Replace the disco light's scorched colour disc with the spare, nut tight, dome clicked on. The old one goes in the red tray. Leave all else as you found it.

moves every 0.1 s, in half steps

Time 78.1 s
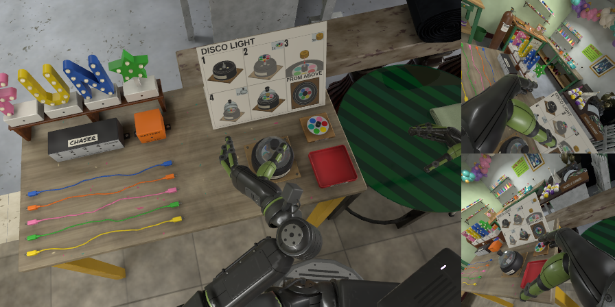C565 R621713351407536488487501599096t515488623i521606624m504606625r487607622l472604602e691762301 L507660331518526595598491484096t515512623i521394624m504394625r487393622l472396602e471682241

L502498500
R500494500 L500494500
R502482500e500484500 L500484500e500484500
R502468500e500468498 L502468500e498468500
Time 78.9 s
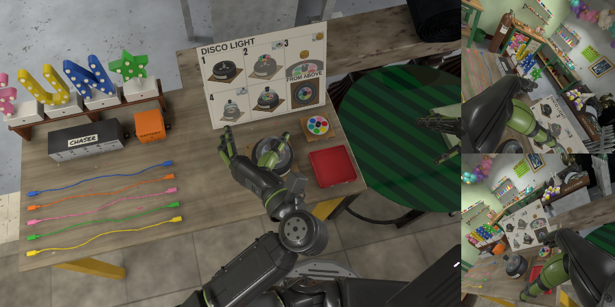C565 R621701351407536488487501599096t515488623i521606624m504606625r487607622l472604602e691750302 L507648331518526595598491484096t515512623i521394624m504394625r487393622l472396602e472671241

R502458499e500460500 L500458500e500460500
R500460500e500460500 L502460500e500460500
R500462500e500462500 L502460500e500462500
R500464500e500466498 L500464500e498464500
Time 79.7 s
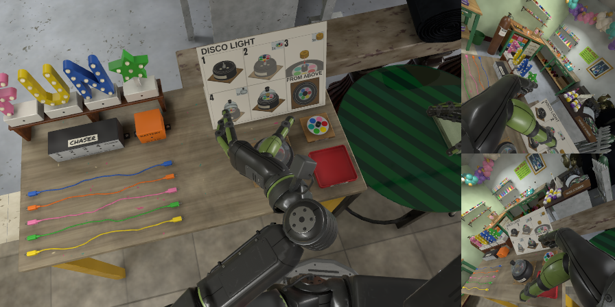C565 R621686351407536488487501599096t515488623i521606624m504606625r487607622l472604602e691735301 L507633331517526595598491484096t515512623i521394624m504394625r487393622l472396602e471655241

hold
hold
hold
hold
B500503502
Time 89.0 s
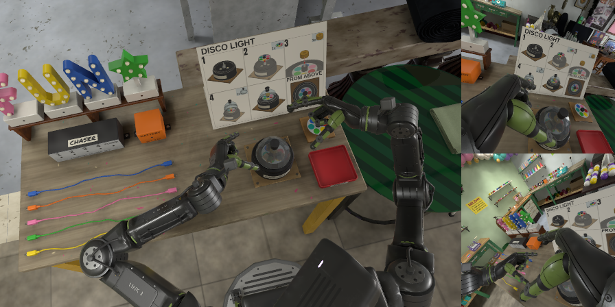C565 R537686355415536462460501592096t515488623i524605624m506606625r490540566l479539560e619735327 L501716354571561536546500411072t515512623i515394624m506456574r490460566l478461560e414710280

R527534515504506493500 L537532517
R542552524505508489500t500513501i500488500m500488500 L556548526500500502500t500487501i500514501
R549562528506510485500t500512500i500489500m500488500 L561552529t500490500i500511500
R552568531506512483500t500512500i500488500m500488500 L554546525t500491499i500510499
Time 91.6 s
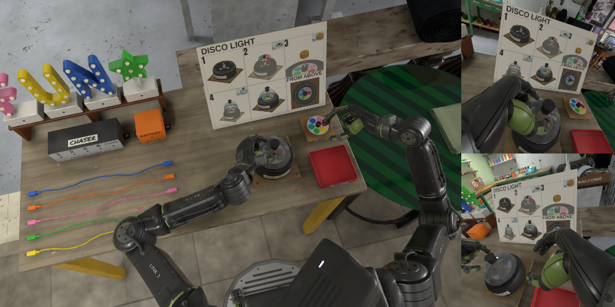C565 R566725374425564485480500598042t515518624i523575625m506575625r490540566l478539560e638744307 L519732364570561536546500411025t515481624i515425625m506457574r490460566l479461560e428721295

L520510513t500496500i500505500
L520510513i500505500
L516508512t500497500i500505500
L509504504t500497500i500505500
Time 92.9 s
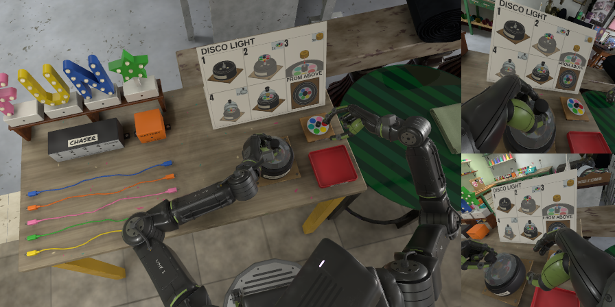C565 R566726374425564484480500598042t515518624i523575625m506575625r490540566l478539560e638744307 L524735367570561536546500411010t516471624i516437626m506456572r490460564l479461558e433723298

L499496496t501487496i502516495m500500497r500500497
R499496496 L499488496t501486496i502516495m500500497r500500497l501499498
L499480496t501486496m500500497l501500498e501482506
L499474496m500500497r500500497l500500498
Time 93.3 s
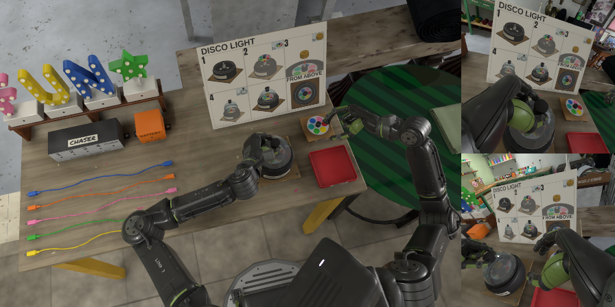C565 R566725374425564484480500598042t515518624i523575625m506575625r490540566l478539560e638744307 L524732367570561536546500411009t515471624i516437626m506456569r490460561l479460555e433722298

L497474497m500500497r500500497l500500498
L496468499
L498462500m500500497r500499497l500499498
L499454498
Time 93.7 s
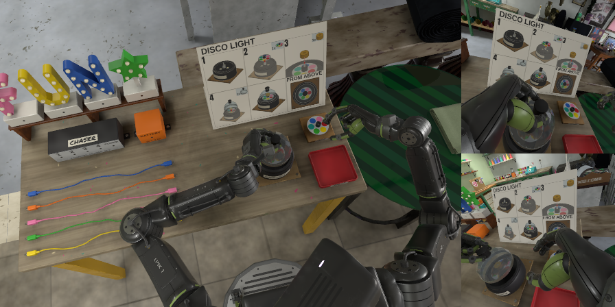C565 R566725374425564484480500598042t515518624i523575625m506575625r490540566l478539560e638744307 L524725367570561536546500411009t515471624i516437626m506456565r490460558l479460553e433718300

L499454498m500500497l500499498
L499468498m500499498r499499499
hold
L499496498
Lt502485496r500498499l500499500
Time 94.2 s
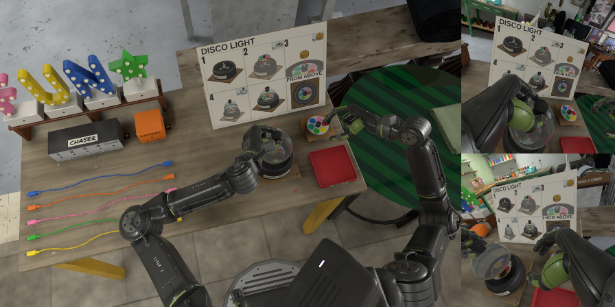C565 R566725374425564484480500598042t515518624i523575625m506575625r490540566l478539560e638744307 L524720367570561536546500411010t515471624i516437626m506455563r490458556l478459551e433715301

R497498497500500498500 L495498497t502486496i502515495
R483500494502500490500 L470498495t502487496
R465502492505500481500 L442496494t502488497i501513496e455494463
R445504489505500472500 L415494494e443488447
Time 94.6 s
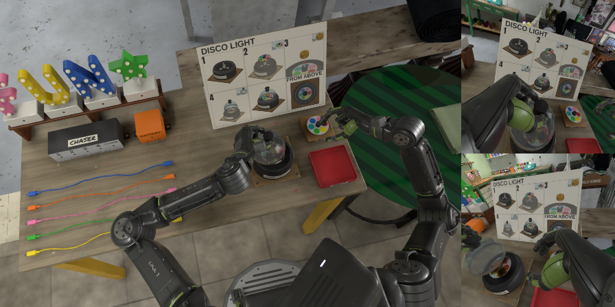C565 R561727373432572486480500598042t515518624i523575625m506575625r490540566l478539560e637742310 L515720367570561536546500411010t516471624i515437626m506455563r490457556l478458551e429715297

R433508486506500466500 L399496493500498500500t502489497i502512496e436494433
R431508486509500463500 L398504490t501489497e437498426
R431508488509500463500 L399512493e441496420
R433510488509502463500 L403526493e451502421
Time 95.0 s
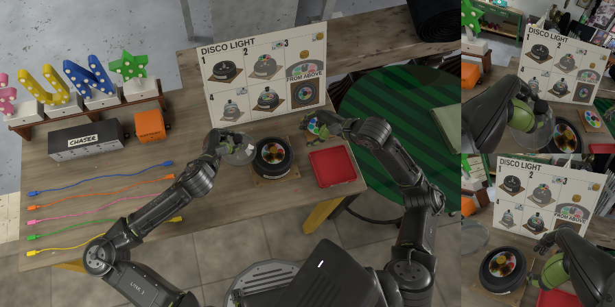C565 R547730371454588490480500598042t515518624i523575625m506575625r490540566l478539560e627737321 L493722365570561537547500411010t516472624i516438625m506455563r490457556l478458551e415713281

R433510486509500463500 L407540492i501511497e457506420
R433510486509500463500 L414550492502498500500e466504426
R433510486507500463500 L417558493e476510435
R433510486507500463500 L419560493e481508440
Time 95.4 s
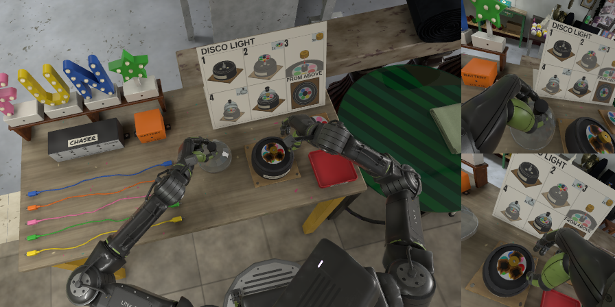C565 R533733369481598496480500598042t515518624i523575625m506575625r490540566l478539560e611730332 L473734364570561538547501412010t516471624i515437626m506455563r490457556l478458551e407715265

R437510487508500465500e422460533 L424560492e485500449
R451508488506500473500e445456526 L438548493500498500500
R469506493504500482500e465456518 L458532496
R487502495502500492500 L482516498
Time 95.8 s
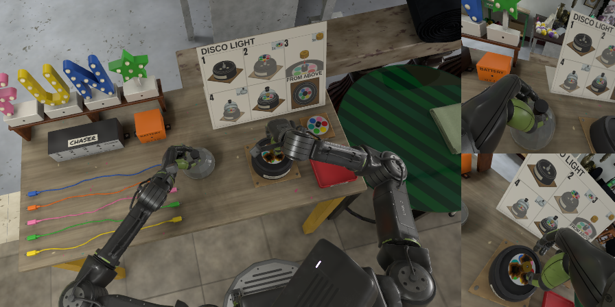C565 R524735367500600500480500598042t515518624i523575625m506575625r490540566l478539560e598721338 L461744363569561538548500412010t516471624i515437626m506455563r490457556l478458551e405715256

R499498498 L496502499
R502498499500500500500
hold
hold
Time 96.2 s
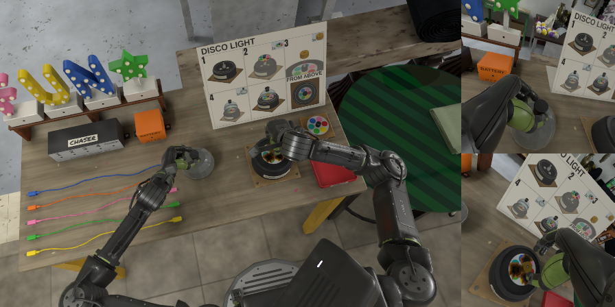C565 R524735367500600500480500598042t515518624i523575625m506575625r490540566l478539560e597720339 L461744363569561538548501412010t516471624i515437626m506455563r490457556l478458551e405715255

hold
R504498499 L505496497
R506500499 L507496497
hold
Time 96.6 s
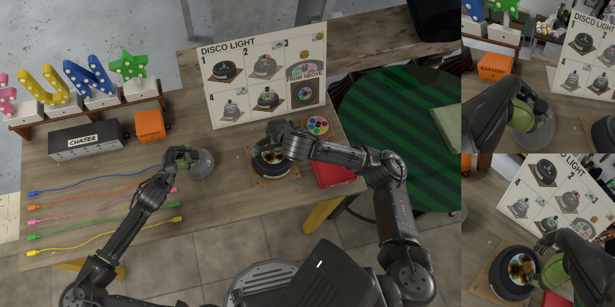C565 R524736367500600500480500598042t515518624i523575625m506575625r490540566l478539560e598720339 L461744363569561538548501412010t516471624i515437626m506455563r490457556l478458551e405715255

hold
hold
R506502493500526500500t500504500i500496500m500496500e492476506
R507508489500552500500t500505500i500498500m500499500r500500499e487454511
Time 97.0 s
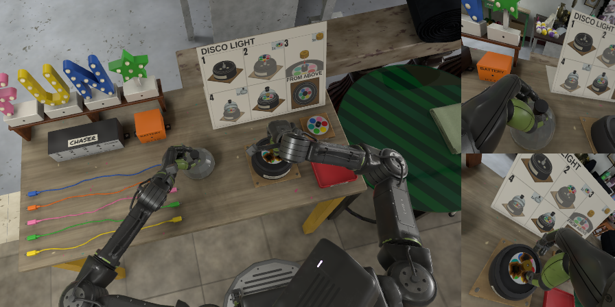C565 R524736367500600500488500599040t515519624i523574625m506574625r490540566l478539560e597719339 L461744363569561538548500412010t516471624i515437626m506455563r490457556l478458551e405715255

R504512493500572502500t500503500i500497500m500497500r500500501e470438513 L502496499
R501516496500588502500t500503500r500500499e454406514
R500518498500596500500t500501500i500499500m501500500r500500501e441384507 Le500502500
R504514501500600500500t500505499i500497500m500498500r500500499l500500499e433390496
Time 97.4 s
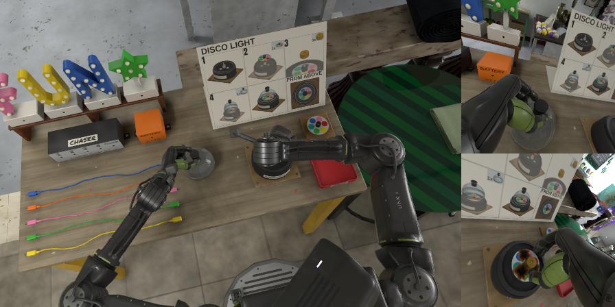C565 R524740366500600500549500587033t515523624i523571625m506572625r490540566l478539560e588699342 L461744363569561538548500412010t516471624i515437626m506455563r490457556l478458551e405715255

R504514501500600502500t500499500i501500500m500499500r500500501l501500500e425418488 Lt500489497
R502516500500602502500i500501500e422446484
R502518499500602502500e424466482
R502516499500596500500e435480480
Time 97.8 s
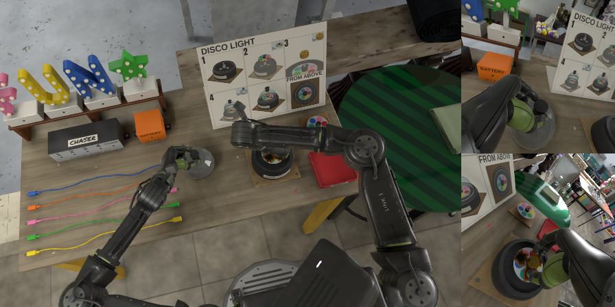C565 R525744366500600500596500528033t515523624i524571625m506571625r490540567l479539560e572686338 L461744363569561538548500412010t515471624i515437626m506455563r490457556l478458551e405715255

R502508499500560500500e458492488
R502500499500522502500r500500499
R503498497
R503500497
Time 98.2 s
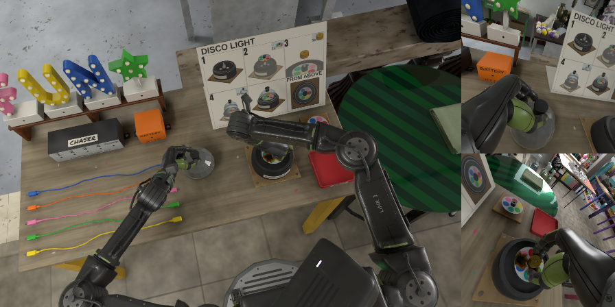C565 R525745366500600500600500501033t515523624i523572625m506571625r490540566l479539560e567685337 L461744363569561538548501412010t515471624i515437626m506455563r490457556l478458551e405715255

L502498499
hold
Rt500505500i500495500m500496500
R502498499500496500500e495492497
Ri500495500m500496500e493490496
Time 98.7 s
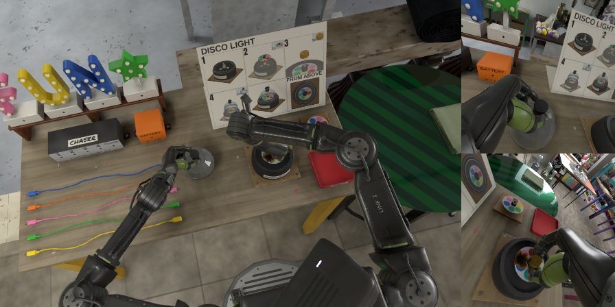C565 R525746366500600500600500502027t515526624i523568625m506568625r490540566l479539560e567684337 L461744363569561538548500412010t515471624i515437626m506455563r490457556l478458551e405715255

R502498499500496500500t500504500i500495500m500496500
R502498499500494500500t500504500i500495500m500496500e495486495
R502498499500494500500i500497500m500496500e493484494
R500498498500494500500t499501500i500501500m500501500e493488494
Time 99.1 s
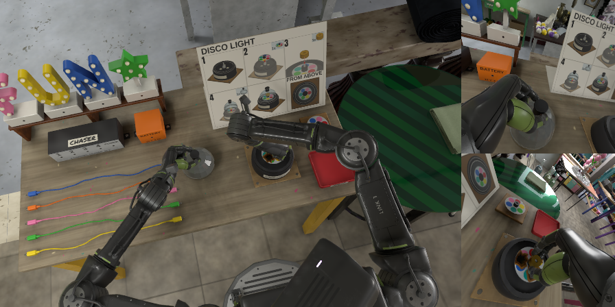C565 R525746366500600500600500506019t516529624i524564626m506564625r490540566l479539560e567681336 L461744363569561538548501412010t515471624i515437626m506455563r490457556l478458551e405715255

R500498498500494500500t500506498i500496499m500497499l500500499e495488495
R502498499500482500500t501514495i499491497m500493497r500500497l500500497e503486497
R502498499502460500500t502520493i498487496m500489496
R502496499502436500500t501518494r500500497l501500497
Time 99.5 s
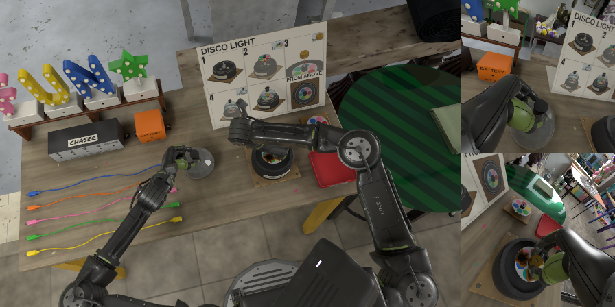C565 R525746366500600500597500522016t516532623i524563625m506564625r490540564l479539557e568678335 L461744363569561538548500412010t515471624i515437626m506455563r490457556l478458551e405715255

R502496499500416500500t501518494m499490496r500500497
R502496499500404500500r500500497l501501498
R502496499500398500500r500500497l500500498
R502494499502398500500
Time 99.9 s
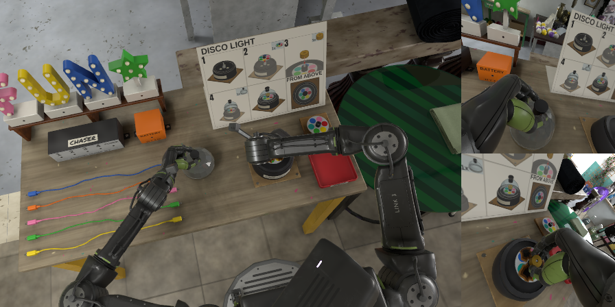C565 R525746366500600499560501580016t516532624i523562625m506563625r490540560l479540554e582673336 L461744363569561538548501412010t515471624i515437626m506455563r490457556l478458551e405715255

R503494497502398499500i499490497r500501497l500500498e587490498
R503494497502398499500
R502496499500400500500e593506491
R504496499500400500500r499501499l500501499
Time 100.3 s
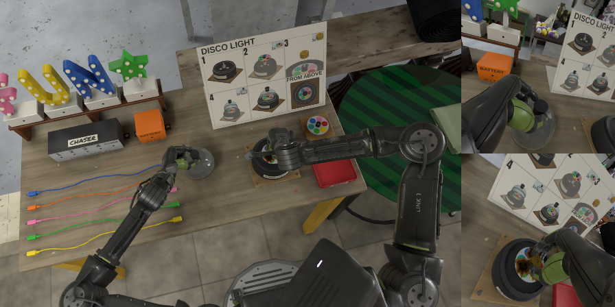C565 R525746366500600500486501599016t515531624i524562625m506563625r491541558l479540552e602672335 L461744364569561538548500412010t515471624i515437626m506455563r490457556l478458551e405715255

R504494499500404500500
R504494499500412500500e560518490
R504496499502422500500r500501499l500501499
R502496500502430500500
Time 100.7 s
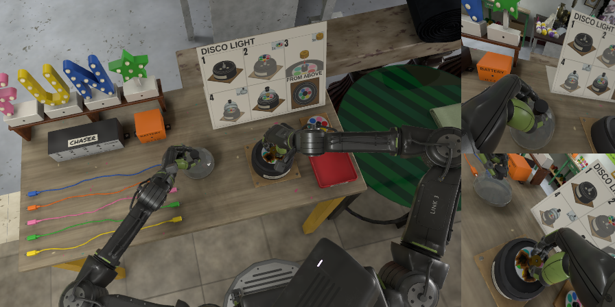C565 R525746366501600500427500568016t516532624i524562625m506563625r490541557l478541552e615677333 L461744364569561538548501412010t515471624i515437626m506455563r490457556l478458551e405715255

R502494500500434500500
R502494500498436501500e515552508
R502496500498434500500e507576514
R504496501500432500500e496592518
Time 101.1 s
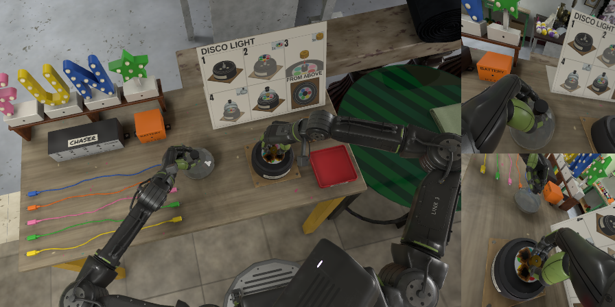C565 R525746366501600500403501524016t516531624i524562625m506563625r490542556l478542551e618688334 L461744363569561538548500412010t515471624i515437626m506455563r490457556l478458551e405715255

R504496501498422500500e475586519
R504496501498410500500
R502498499498402500500
R502498499499398498500
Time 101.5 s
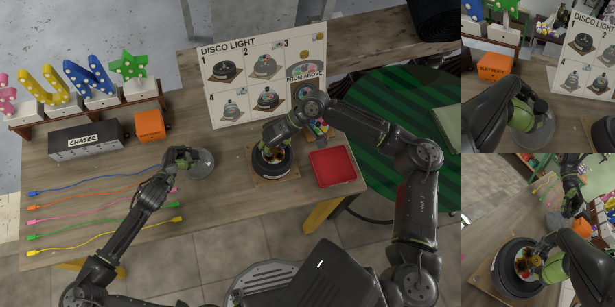C565 R525746367500600501408500460016t517532624i524563626m506563625r490542556l478542551e609701339 L461744363569561538548500412010t515471624i515437626m506455563r490457556l478458551e405715255

R502498499499396498500e391500519
R502498499499400498500t499517494i497488496r500501499
R503496497499436498500e423488504 Le500498502
R503496497499476498500
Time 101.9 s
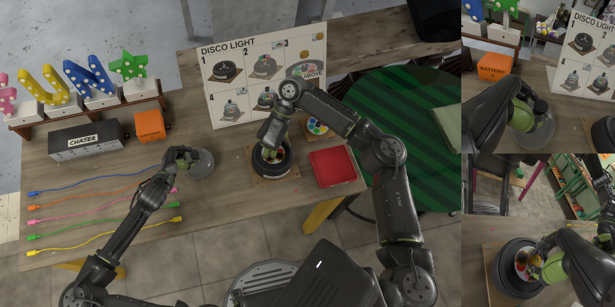C565 R525745367500600501452500412016t517532624i523563626m506563625r490543556l478542551e589700341 L461744363569561538548500412010t515471624i515437626m506455563r490457556l478458551e405715256

hold
hold
R502494499498504500500t499514496i499491497m500492497
R502494499498512500500t500505499i500496499m500497499
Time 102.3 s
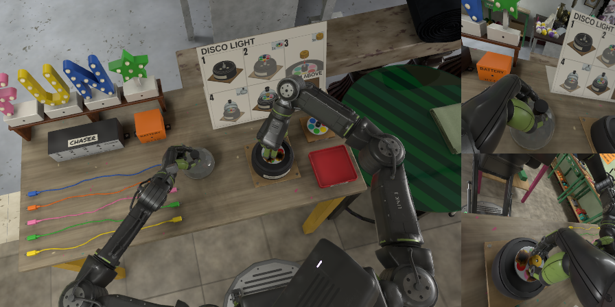C565 R525745367500600501453500412016t516532624i523563626m505563625r490543556l478542551e589700342 L461744363569561538548501412010t515471624i515437626m506455563r490457556l478458551e405715256

R502494499498532500500t500499500i500501500m500501500
R502494499500554500500t500497500i499503500m500502500
R503496497500578500500t500496500i499503500m500503500e582498491
R503498497498596501500
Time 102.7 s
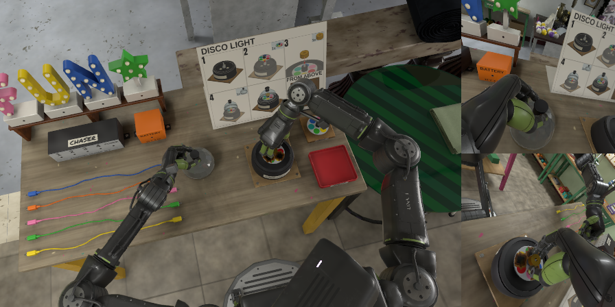C565 R525745367500600501429501430021t516530624i524567626m506566625r490543556l478542551e601700341 L461744363569561538548501412010t515471624i515437626m506455563r490457556l478458551e405714255

R503496495497602503500m500501500e591484478
R504498493497600503500
R501498494498590501500i500500499e555456478
R499498496498580501500
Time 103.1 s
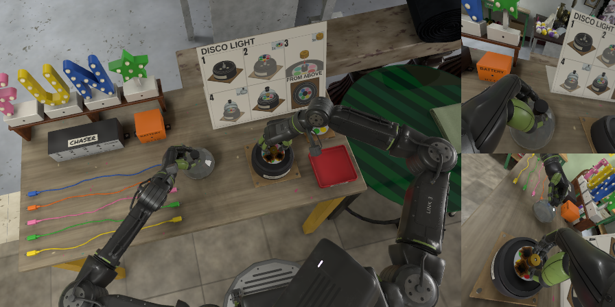C565 R526745367501600501400501504025t516528624i523568626m506568625r490543556l478542551e617694336 L461744363569561538548501412010t515471624i515437626m506455563r490457556l478458551e405714255

R499498496500576502500
R501498496500572502500r500499502l500499501e502452490
R501496496500572502500t500499500r500499504l500499504e489446493
R501498496500574502500t499498500r500498507l500499503
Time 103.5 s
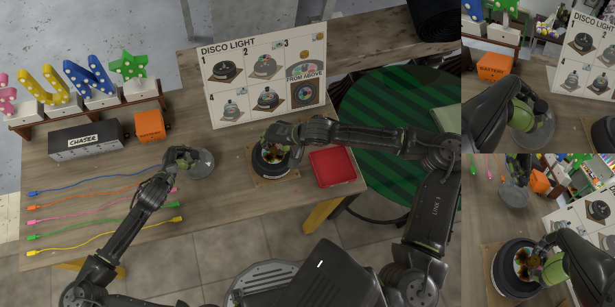C565 R525745366501600500418501557025t516527624i523568625m506568625r490542558l478541552e618683334 L461744363569561538548500412010t515471624i515437626m506455563r490457556l478458551e405714255

R501498496500576502500m501501499l501499505
R500500498500582502500m501501500r500500502l500500503e453476509
R499498498500590502500r500500502l500500503
R499498498500600500500r500500502
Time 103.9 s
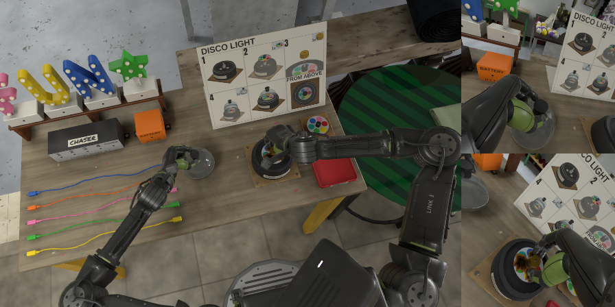C565 R525745366500600500457500590027t515526624i523568625m506568625r490541562l478540557e609678335 L461744363569561538548500412010t515471624i515437626m506455563r490457556l478458551e405715255

R499498498498604500500e402486514
R499500498498604500500r500500502l501500501
R500500498500604500500e402502506
R501500496500604500500
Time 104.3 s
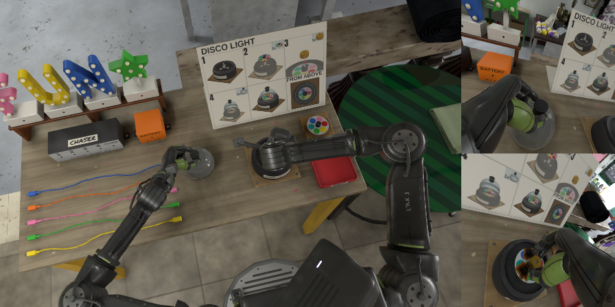C565 R525745367500600500542500591027t515526624i523568625m507569625r490540565l479540559e588676338 L461744363569561538548500412010t515471624i515437626m506455563r490457556l478458551e405715255

R503500497498604501500l500499501e414520500
R501500496498604501500e421520496
R503502497498604500500e419502485
R500500498498602500500e428504483
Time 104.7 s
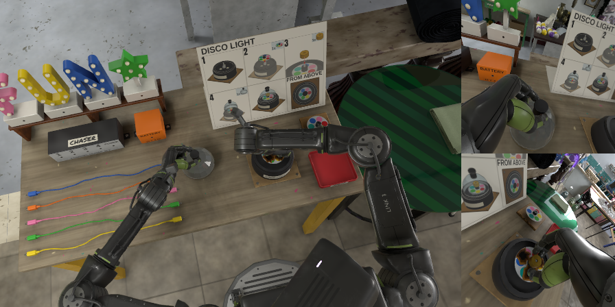C565 R525746366500600500594500533027t515526624i523568625m507569625r490540566l478539559e571679336 L461744364569561538548500412010t515471624i515437626m506455563r490457556l478458551e405715256

R500496498500572502500
R502498499500528502500
R504498499500506500500
hold
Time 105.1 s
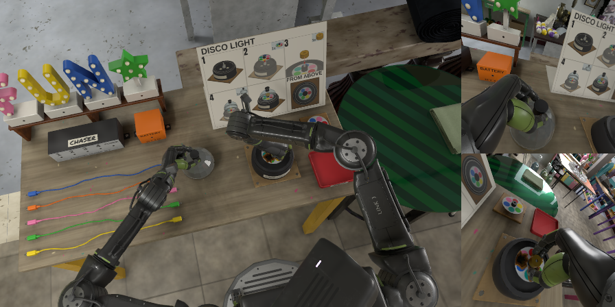C565 R524745367500600500600500501027t515526624i523568625m507569625r490540566l478539559e566680335 L461744363569561538548500412010t515471624i515437626m506455563r490457556l478458551e405714256

Rt500501500i500499500m500497500
R502498499500498500500t500504500i500497500m500495500
R502498499500496500500m500495500
R502498499500494500500t500503501i500496501m500494500
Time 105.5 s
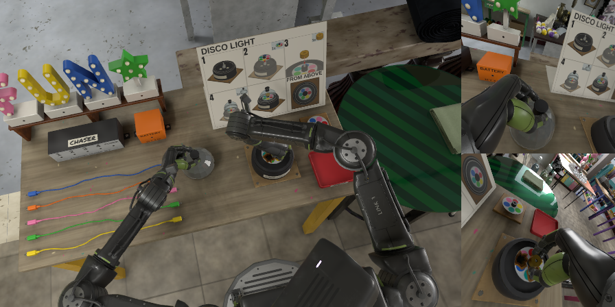C565 R525745366500600500600500502023t515528624i523566625m507566626r490540566l478539559e566680335 L461744363569561538548500412010t515471624i515437626m506455563r490457556l478458551e405714256

Rt500503500i500496500m500500499
R502498499500494502500t500504500i500495500
R500498498500490502500t500503499i500498499m500496499
R500498498500476500500t500510497i499494498m499491498r500500499l500500499e504478493
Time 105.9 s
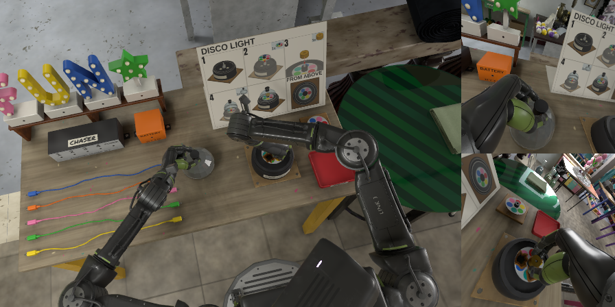C565 R525745366500600500600500508019t515530625i524564626m507565625r490540566l478539559e567680336 L461744363569561538548500412010t515471624i515437626m506455563r490457556l478458551e405714256

R503498497502454500500t501515495i499492497m499489497r500500497l501500497
R503498497502428500500t501515495i499491497
R502498499500410500500t500516495m500490496r500500497l501501497
R502496499500402498500t500517494i498491497r500500497
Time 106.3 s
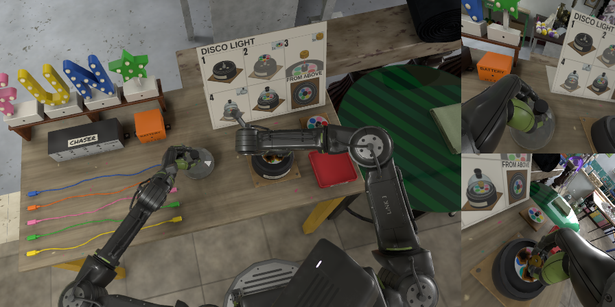C565 R525745366500600500584500555016t516532624i524562625m506563626r490540563l479539556e574673335 L461744363569561538548501412010t515471624i515437626m506455563r490457556l478458551e405715255

R502496499500398498500t500519493i498490497m500489495l500500498
R502496499500398500500t500520493r500500497l500500498
R502496499500398500500l500500498e589490496
R504494499502396500500r500501497l500501498
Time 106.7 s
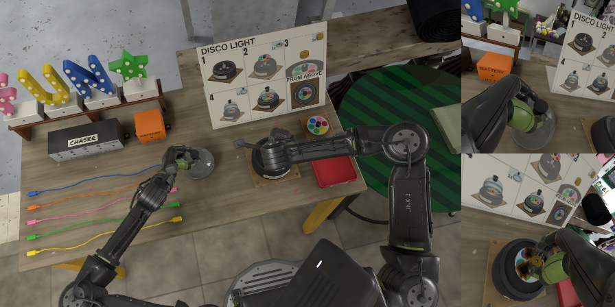C565 R525746366501600499520501598015t516532624i523562625m506563625r490540559l479540554e592670335 L461744363569561538548501412010t515471624i515437626m506455563r490457556l478458551e405715256

R504494499502398500500e594510492
R504496499500404500500
R504496499500408500500t499520493r499501499l500501499
R504494501500414500500e558518491
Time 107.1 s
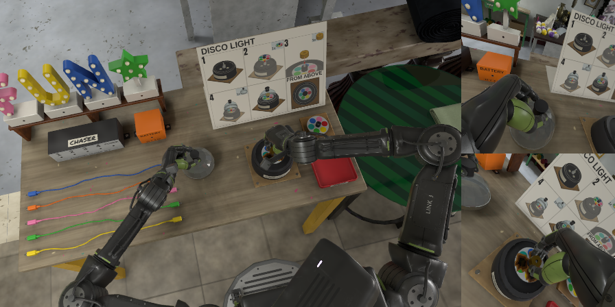C565 R525746366501600500448501585016t516532624i524562625m506563625r490541557l478541552e611674333 L461744363569561538548501412010t515471624i515437626m506455563r490457556l478458551e405715255

R504494501500426500500
R504494501500432502500r500501499l500500499
R504494501500434502500
R504494501500436500500e512558511
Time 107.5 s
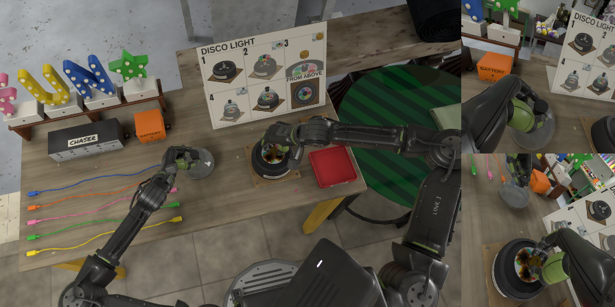C565 R525745366501600500414501551016t516532624i524562625m506563625r490542556l478542551e617679333 L461744363569561538548500412010t515471624i515437626m506455563r490457556l478458551e405714255

R503494503500436500500e509580514
R503496503498432501500e489592520
R503496503498418500500e468586521
R503496503498408500500
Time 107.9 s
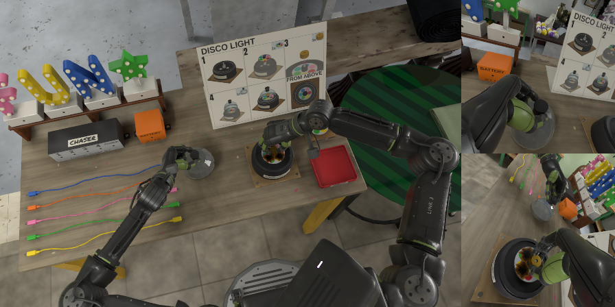C565 R525745366501600501400501492016t516532624i524562625m506563625r490543556l478541551e615697337 L461744363569561538548501412010t515471624i515437626m506455563r490457556l478458551e405714255

R502496500498402500500
R502496500498398500500
R502496500499396498500e389496519
R500496498499406498500
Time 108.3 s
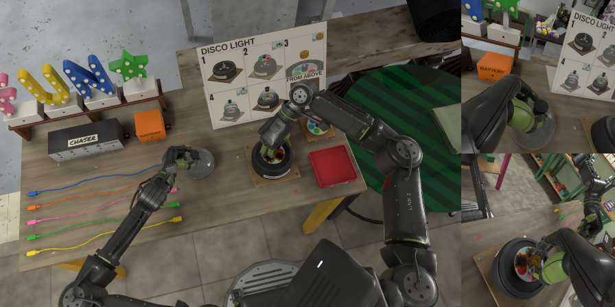C565 R525745367500600501426500432015t516532624i524563625m506563625r490543556l478541551e596701341 L461744363569561538548500412010t515471624i515437626m506455563r490457556l478458551e405714255

R500496498498444500500t498518493m500488495
R502496499498482500500
hold
hold
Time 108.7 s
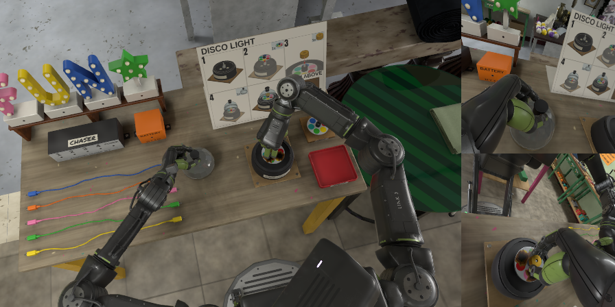C565 R525745367499600501454500411016t516532624i524563625m507564625r490543556l478541551e588700341 L461744363569561538548500412010t515471624i515437626m506455563r490457556l478458551e405714256

R502494499498504500500t499513496i499493498m499491497
R502494499498512500500t500504499i500498499m500497499e506492499 Le500500502
R502496499498532500500t500499500i500501500m500501500
R503496497500556500500t500497500i500503500m500503500
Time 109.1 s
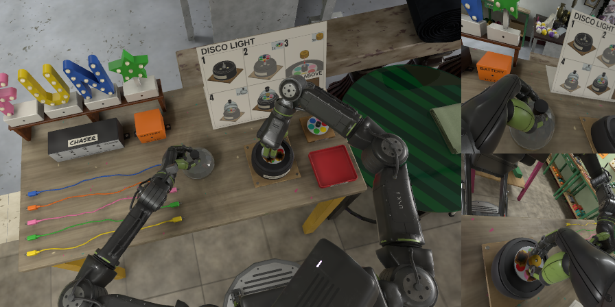C565 R525745367500600500444500417018t516531624i524564625m507565626r490543556l478541551e592700341 L461744363569561538548500412010t515471624i515437626m506455563r490457556l478458551e405714256

R503496497500580500500t500496500i499504500m500504500
R503496497498596501500e592490485
R503496497497602503500
R501496494497600503500t500499500e575472477
